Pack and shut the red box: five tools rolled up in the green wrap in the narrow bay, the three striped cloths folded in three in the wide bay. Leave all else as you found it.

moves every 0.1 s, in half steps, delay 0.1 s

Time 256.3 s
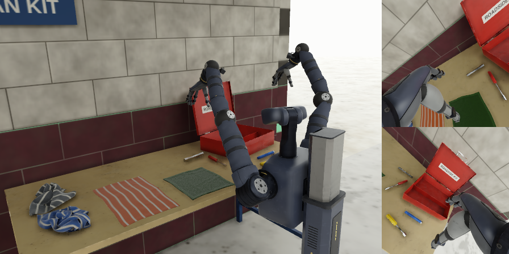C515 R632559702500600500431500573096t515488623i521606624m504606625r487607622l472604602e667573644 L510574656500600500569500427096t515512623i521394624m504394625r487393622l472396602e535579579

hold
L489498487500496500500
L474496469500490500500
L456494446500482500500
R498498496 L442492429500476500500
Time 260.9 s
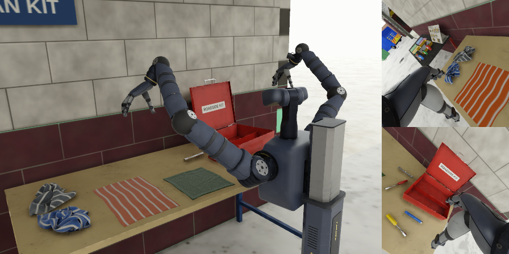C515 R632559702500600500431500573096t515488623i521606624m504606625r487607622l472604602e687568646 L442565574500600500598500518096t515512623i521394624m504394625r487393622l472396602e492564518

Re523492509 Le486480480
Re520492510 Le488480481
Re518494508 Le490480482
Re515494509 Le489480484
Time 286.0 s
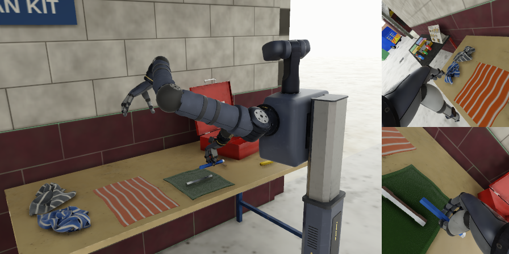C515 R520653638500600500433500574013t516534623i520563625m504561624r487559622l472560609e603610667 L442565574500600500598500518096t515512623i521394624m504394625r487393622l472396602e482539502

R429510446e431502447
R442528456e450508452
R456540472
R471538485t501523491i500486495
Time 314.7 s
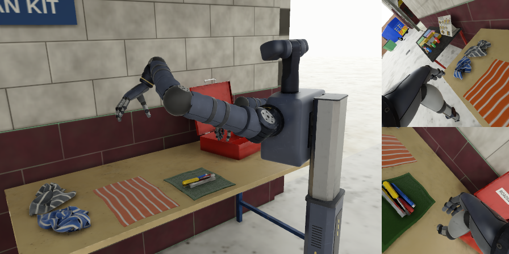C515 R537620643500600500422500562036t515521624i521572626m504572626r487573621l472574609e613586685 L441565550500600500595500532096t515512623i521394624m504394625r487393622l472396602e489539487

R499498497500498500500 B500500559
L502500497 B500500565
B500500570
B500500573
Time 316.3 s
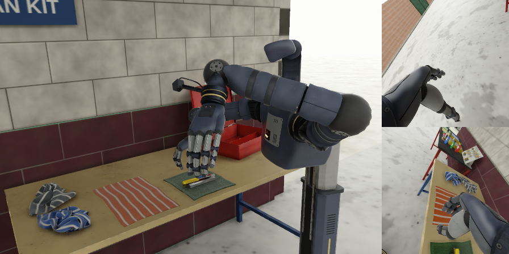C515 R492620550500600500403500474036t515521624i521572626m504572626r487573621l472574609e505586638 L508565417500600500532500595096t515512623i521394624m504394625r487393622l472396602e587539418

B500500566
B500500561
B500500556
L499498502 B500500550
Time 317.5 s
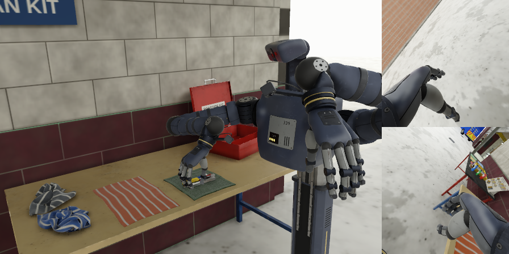C515 R500620508500600500419500441036t515521624i521572626m504572626r487573621l472574609e480586592 L563565390500600500495500600096t515512623i521394624m504394625r487393622l472396602e639539420

R497500501 B515500499
B523500499
B531500500
B539500500
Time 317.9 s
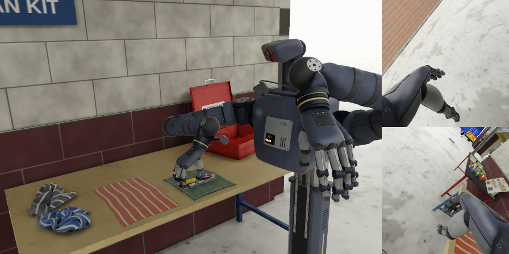C515 R494619505500600500419500441036t515521624i521572626m504572626r487573621l472574609e475586589 L557564387500600500495500600096t515512623i521394624m504394625r487393622l472396602e635539417

B546500500
L497500498 B552500500
B557500500
B561500500
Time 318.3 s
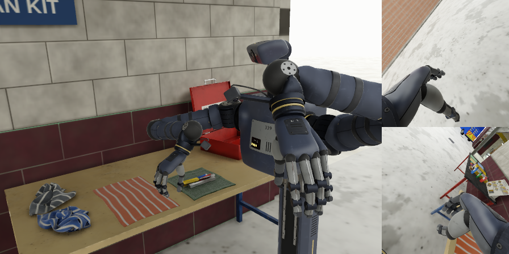C515 R477619492500600500419500441036t515521624i521572626m504572626r487573621l472574609e459586577 L540564374500600500495500600096t515512623i521394624m504394625r487393622l472396602e619539405

B565500499
R500500500500502500500 B568500499
B570500500
B571500500
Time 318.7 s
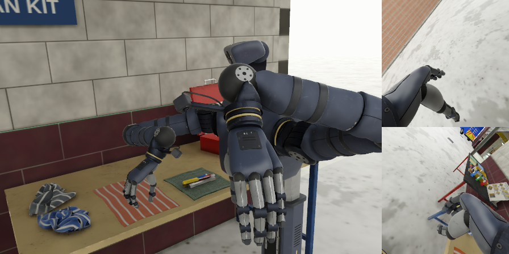C515 R454620476500600500418500442036t515521624i521572626m504572626r487573621l472574609e437586561 L516564357500600500495500600096t515512623i521394624m504394625r487393622l472396602e596539389

B570500500
B569500500
B566500500
B563500499
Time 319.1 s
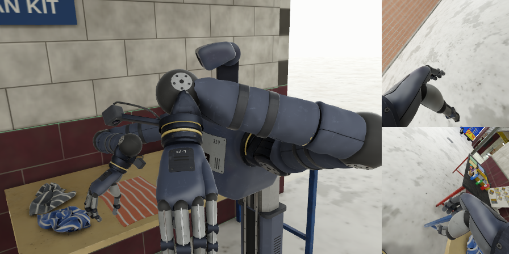C515 R428620458500600500418500442036t515521624i521572626m504572626r487573621l472574609e411586543 L491565340500600500495500600096t515512623i521394624m504394625r487393622l472396602e571539371

R502500501 B559500499
B554500500
B548500500
B541500500
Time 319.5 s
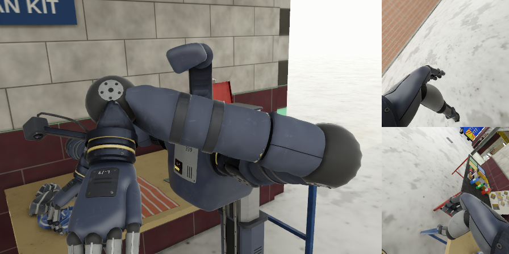C515 R408620443500600500418500442036t515521624i521572626m504572626r487573621l472574609e390586528 L470565325500600500496500600096t515512623i521394624m504394625r487393622l472396602e549539356

B534500500
B526500500
B518500500
B510500500
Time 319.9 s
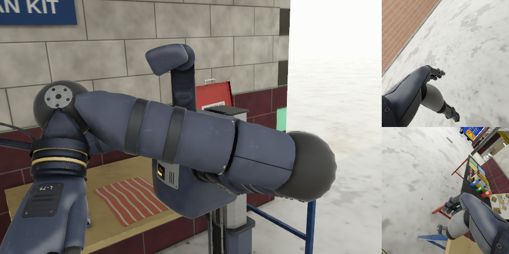C515 R396620435500600500418500442036t515521624i521572626m504572626r487573621l472574609e378586519 L459565317500600500496500600096t515512623i521394624m504394625r487393622l472396602e536539347

hold
hold
hold
hold
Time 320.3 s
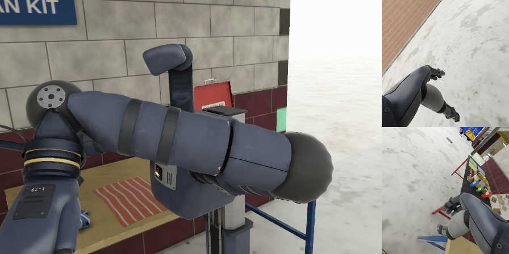C515 R396620435500600500418500442036t515521624i521572626m504572626r487573621l472574609e376586518 L458564317500600500496500600096t515512623i521394624m504394625r487393622l472396602e534539346

hold
hold
B500500497
B500500491
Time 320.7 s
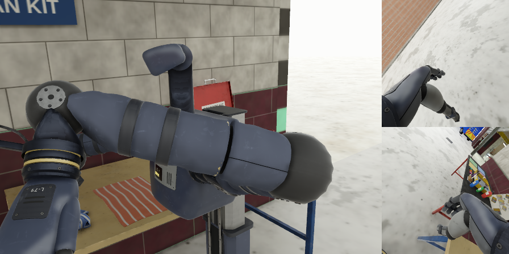C515 R395620435500600500418500442036t515521624i521572626m504572626r487573621l472574609e376586518 L458565316500600500496500600096t515512623i521394624m504394625r487393622l472396602e534539346

B500500484
B500500477
L496500502 B500500470
R499500502 B500500463
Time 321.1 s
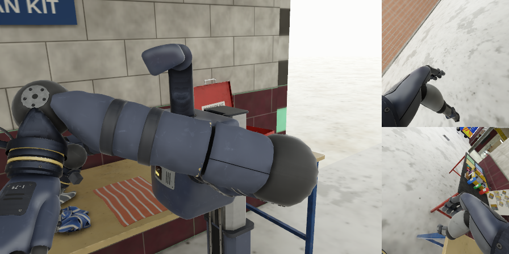C515 R394620441500600500415500447036t515521624i521572626m504572626r487573621l472574609e377586523 L449565319500600500501500600096t515512623i521394624m504394625r487393622l472396602e529539345

B500500458
L499498502 B500500452
B500500447
R499500502 B500500441
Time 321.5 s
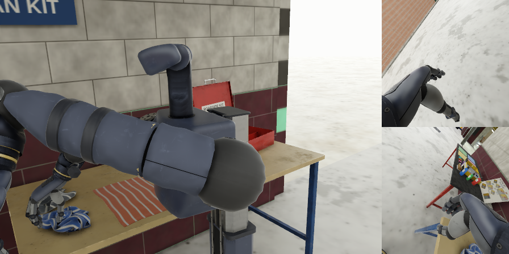C515 R390620456500600500409500459036t515521624i521572626m504572626r487573621l472574609e384586539 L428565328500600500514500599096t515512623i521394624m504394625r487393622l472396602e512539343

L499500502 B500500437
R501500503 L499500502 B500500432
B500500428
B500500425
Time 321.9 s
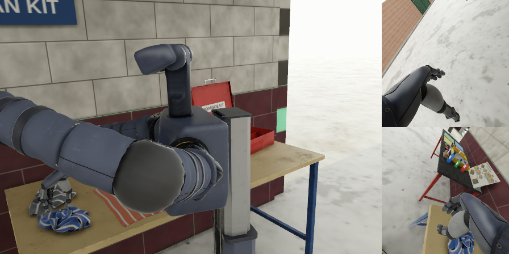C515 R388620479500600500403500477036t515521624i521572626m504572626r487573621l472574609e398586561 L400565346500600500534500594096t515512623i521394624m504394625r487393622l472396602e486539343

B500500423
B500500420
L499498502 B500500418
B500500416
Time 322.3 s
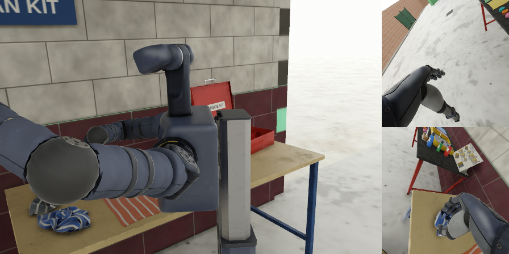C515 R391620506500600500400500501036t515521624i521572626m504572626r487573621l472574609e421586583 L372565374500600500555500584096t515512623i521394624m504394625r487393622l472396602e455539351

L501500503 B500500416
B500500415
B500500416
B500500417
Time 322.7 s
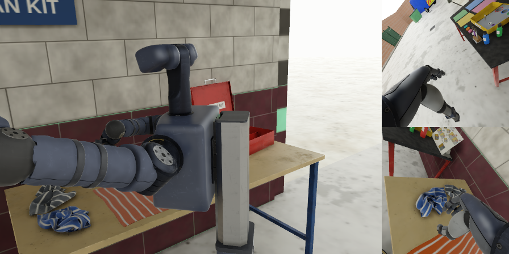C515 R402620534500600500404500527036t515521624i521572626m504572626r487573621l472574609e450586600 L350565411500600500574500567096t515512623i521394624m504394625r487393622l472396602e425539368

B500500419
B500500421
B500500424
L501498498 B500500427
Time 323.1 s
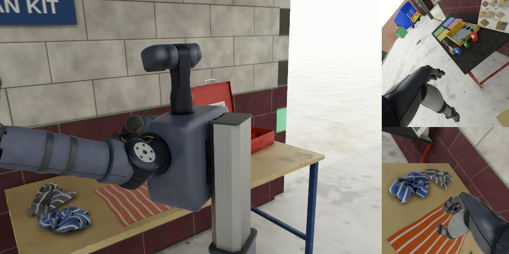C515 R419620557500600500413500549036t515521624i521572626m504572626r487573621l472574609e482586610 L338565450500600500588500547096t515512623i521394624m504394625r487393622l472396602e400539390

B500500431
B500500435
L501500498 B500500439
B500500444
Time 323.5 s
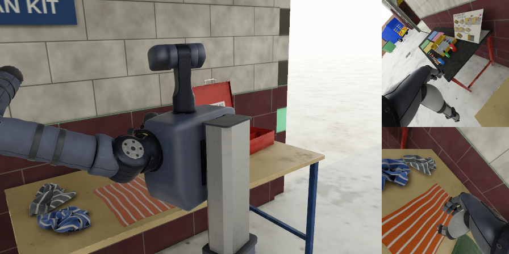C515 R437620572500600500425500566036t515521624i521572626m504572626r487573621l472574609e511586611 L336564485500600500596500528096t515512623i521394624m504394625r487393622l472396602e384539414

L501500498 B500500450
B500500456
L499500497 B500500462
L499500497 B500500469
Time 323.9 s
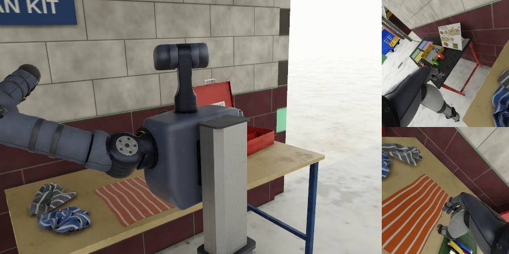C515 R452620581500600500436500576036t515521624i521572626m504572626r487573621l472574609e531586608 L339565509500600500599500513096t515512623i521394624m504394625r487393622l472396602e376539434

R498500499 L499500497 B500500475
B500500481
L499500497 B500500488
R498500499 L499500497
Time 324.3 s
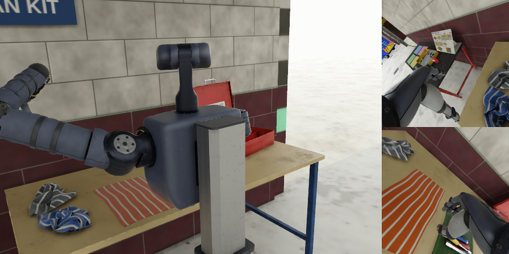C515 R459620584500600500441500581036t515521624i521572626m504572626r487573621l472574609e542586606 L342565521500600500600500506096t515512623i521394624m504394625r487393622l472396602e372539444

hold
hold
hold
hold
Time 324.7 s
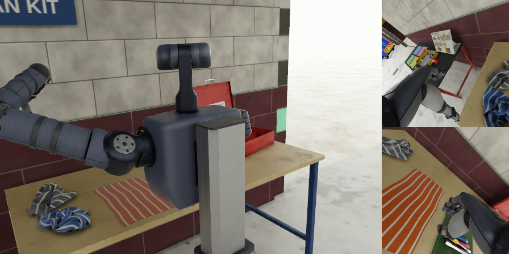C515 R459620584500600500441500581036t515521624i521572626m504572626r487573621l472574609e543587605 L342565521500600500600500506096t515512623i521394624m504394625r487393622l472396602e372539445

hold
R501508498500498500500t500503500i500498500m500499500r500498500l500498500 L516516507500508500500t500493501i500507501m500508500r500508500l500505503
R503516495500494500500t500508499i500495499m500498499 L533534515500518500500t500489501i500512501m500512500r500512500l500509505
R504526493500492500500t500503500i500498500m500499500 L548550521500526500500t500487501i500513501m500512500r500512500l501509504
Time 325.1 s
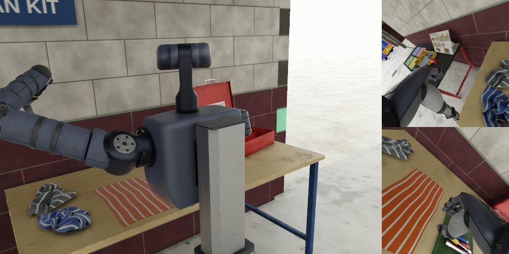C515 R459621584500600500440500580033t515523624i521571626m504572625r487572621l472573609e543587605 L344567522500600500600500501093t515508624i521400625m504399625r488398622l472399604e372540444

R504530493500492500500t500499500i500501500m500499500 L556558527500530500500t500488500i500511500m500512500r500512500l501510504
R504530493500492500500i500502500 L560564529500532500500t500488500i500511500m500512500r500512500l500508503
R505532491500490500500 L561564527501532498500t500488500i500510500m500512500r500512500l500514502
R503532490500490500500 L561564527501532498500t500488500i500511500m500512500r500512500l500513500e497512498
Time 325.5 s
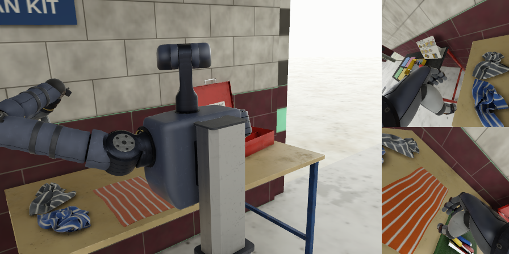C515 R460627583500600500435500576032t515524624i521570625m504571625r487571621l472573609e545590604 L356580527499600500598501479061t515492624i521415626m504415625r488415622l472411609e371544443

R503532490500490500500 L561564527500532500500t500489500i500512500m500512500r500512500l500510499
R504532493499490502500 L562564530500532500500t500491500i500505500m500505500r500505500l500503500
R504532493499492502500 L562564530500532500500t500498500i500505500m500505500r500505500l500504500
R505530491500492500500 L562564530501534498500t500497500
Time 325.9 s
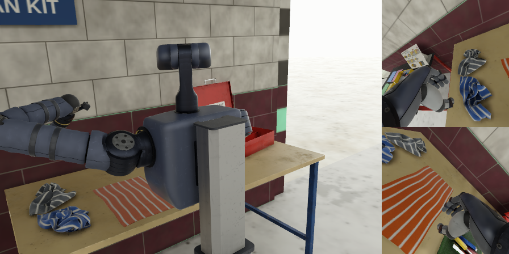C515 R461634581500600500430500571032t515524624i521570625m504571625r487571621l472573609e549593603 L370594533499600500590501456037t515479625i521427626m504427625r488426622l472424609e369547444

R504530489500490500500 L561564527501534498500t500496499i500505499
R504530489500490500500 L559564526500532500500t500498500i500501500e494508526
R506530490500492500500 L560562529500532500500e494506534
R508530491 L562562530501532498500i500499500e495508539
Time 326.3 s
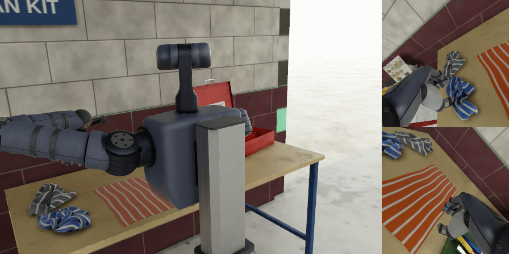C515 R462641578500600500425500566032t515524624i521570625m504571625r487571621l472573609e551596602 L383608539499600500576500435032t515476624i521430625m504430625r488429622l472427609e368550449

R509530489 L562564530501532498500e493516540
R508530486 L561564527500532500500e492522544
R506528485 L559564526500532500500e495522548
R509528485 L561564527500532500500e498522555
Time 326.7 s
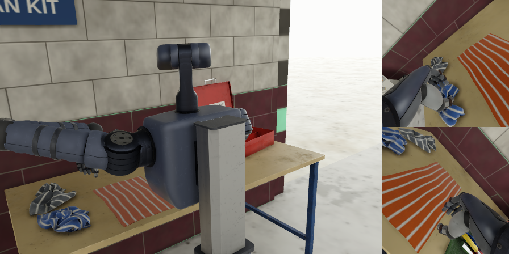C515 R464648576500600500424500565032t515524624i521570625m504571625r487571621l472573609e553600600 L397622546500600500558500418032t515477625i521430625m504430625r488429622l472427609e367553459

R509528485 L561564527501532498500e499526553
R511528486 L557566518501528498500e500534547
R509528485 L553568501500522500500e500536539
R509526485 L548570482500512500500e499542530
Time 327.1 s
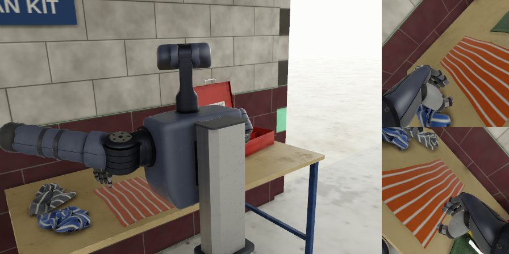C515 R466654573500600500424500565032t515524624i521570625m504571625r487571621l472573609e554603599 L409637550500600499538499408032t515477625i521430625m504430625r488429622l472427609e367559470

R509526485 L544570468e502554524
R509528485 L542572460e500560519
R509528485e501510494 L542570460e504560516
R508526486 L539564462e505558515
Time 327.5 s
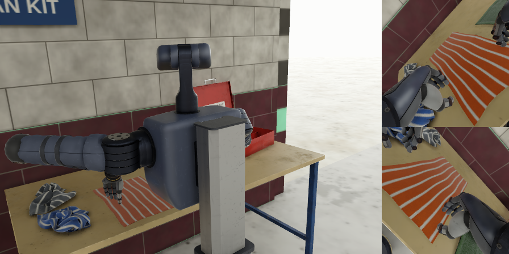C515 R468660569500600500424500565032t515524624i521570625m504571625r487571621l472573609e555607597 L419652543500600500535500406032t515477625i521430625m504430625r488429622l472427609e367570476

R507520488 L531556467e506552510
R506516490 L524544475e507542509
R503510495 L517530482e505526508
R503506499 L508514491
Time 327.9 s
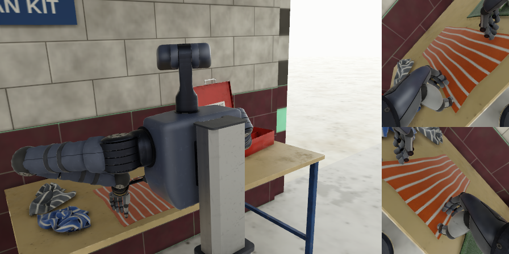C515 R469664567500600500424500565032t515524624i521570625m504571625r487571621l472573609e556609596 L426663537500600500535500406032t515477625i521430625m504430625r488429622l472427609e368581479

hold
L500500500
hold
R500500500 L500502500
R504508498 L502508497
R508516495 L504516493
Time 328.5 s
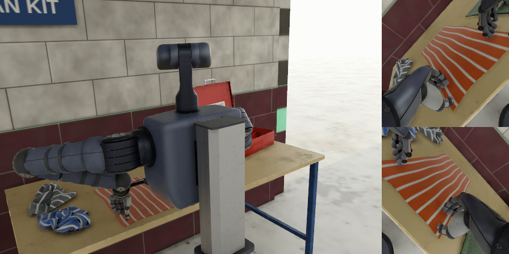C515 R469665567500600500424500565032t515524624i521570625m504571625r487571621l472573609e556609596 L426665536500600500535500406032t515477625i521430625m504430625r488429622l472427609e369583480

R510520494 L505518491
R509518493 L505518491e500524488
R505510496 L504512493
hold
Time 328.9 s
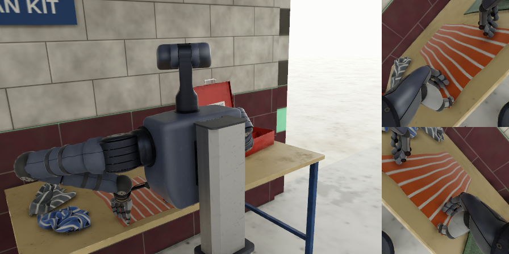C515 R471669566500600500424500565032t515524624i521570625m504571625r487571621l472573609e557610594 L427668534500600500535499406032t515477625i521430625m504430625r488429622l472427609e369587479

R500500500
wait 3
R500500500
R500502500 L500502500
L500506500
R500502500 L500506500
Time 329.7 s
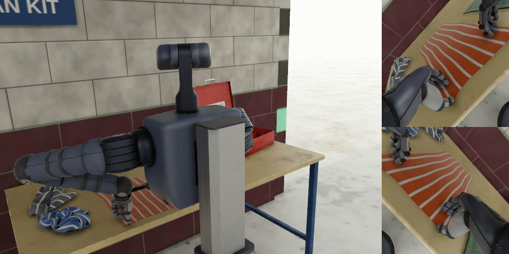C515 R471669566500600500424500565032t515523624i521570625m504571625r487571621l472573609e558611594 L427669534500600500535500406032t515477625i521430625m504430625r488429622l472427609e369588478

R500504500 L498508499
hold
Rt500499501 L498506499
hold
Rt500502500i500499500m500499500r500495500l500495500 Lt500496499i500501500m500501500r500506500l500506500
Rt501510498i500494499m500497499r500494500l500494500 Lt501490498i500504499m500502499
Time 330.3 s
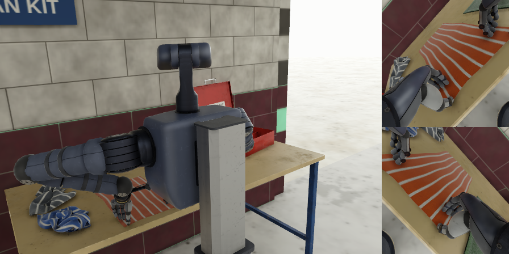C515 R471669566500600500424500565032t515524624i521570625m504571625r487571621l472573609e558611594 L427669534500600500535500406032t515477624i521430625m504430625r488429622l472427609e369588478

Rt501517496i500491498m500495499 Lt501485497i500507499m500504499r500504500
Rm500495499 L500504500500500500500t501487497i500507499
Rt501512496i500493498m500495499r500498500l500498500 Lt501485495i500509498m500505499r500501500l500502500
Rt500505499i500496500r500497500l500497500 L499504497t501490497m500505499r500503500l500503500
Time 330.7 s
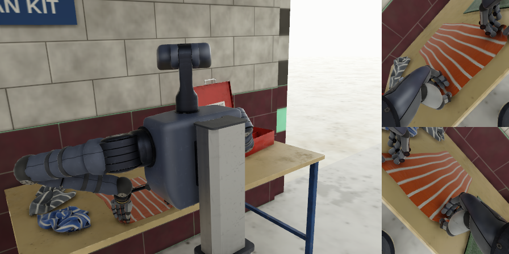C515 R471669566500600500424500565011t516538621i521562624m504566624r487565621l472567609e558611594 L427669534500600500535500406015t516464622i521435624m504433624r488435622l472433609e369588478

R500502500t500499501i500499501r500497500l501497500 L499506497t500497500i500503500r500503500l500503500
Rt499495502i500501501m500499501r500497500l501497500 Lt499504503m500501501r500504500l500503500
R500502500t499494502i500502501r500497500l500497500 Lt499507503i500498501l500503500
R500504500t499494502r500497500 Lt499506502i500498501r500503500l500503500
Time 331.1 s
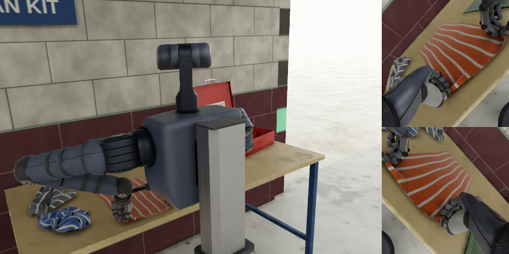C515 R471670566500600500424500565005t516541621i521559624m504563624r487561621l473563609e558611594 L427670534500600500535500406003t516457621i521441623m504438623r488438622l472436609e369589478

Ri500502501r500499500 L500506500t500505501m500500501
Rt500495502i500503501m500501501r500502500l500502500 Lt500505501i500497501m500499501r500498500l500498500
Rr500499500l500499500 Lt500503501i500496501m500498501r500500499l501500500
R500504500t500501500i500501500r500499500 L499508497t500498500i500498501m500498501
Rt501505499i500498500m500499500 Lt500493498i500501500m500500501r500501500l500501500
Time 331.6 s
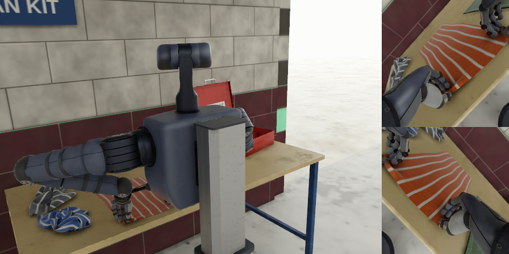C515 R471669566500600500424499565011t515536623i521561624m504562624r487560621l472562609e558611594 L427670534500600500535500406010t516464623i521441624m504438624r488440621l472438609e369589478

R500502500 L498506499
Rt501508497i500496499m500497499r500499500 Lt501489497i500504499m500502500
Rt501511496i500494498m500496499l500499500 Lt501489496i500505498m500502499
R502504501t502516494i500491497m500495499r500499500 Lt502483492i500509497m500505498r500501500l500501500
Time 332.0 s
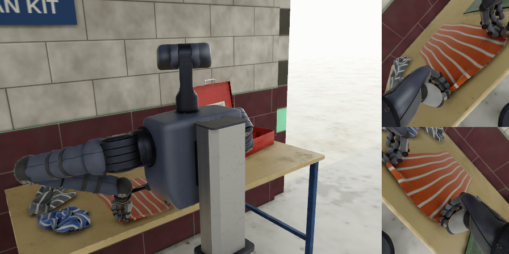C515 R471669566500600500424500565003t516541621i521558624m504561624r487559621l472560609e558611594 L427670534500600500535500406002t516458621i521442623m504439624r488441621l472439609e369589478

Rt501513494m500495499r500499500 Lt502483492
Rt501510495i499493497r500498500l500499500 Lt502485493r500501500
Rt501507497i499493498r500498500l500498500 Li499510497m500502500r500501500l500501500
Rt502509496i499491497m500498499r500498500 Lt502483492i499512496m500503499r500502500l500502500
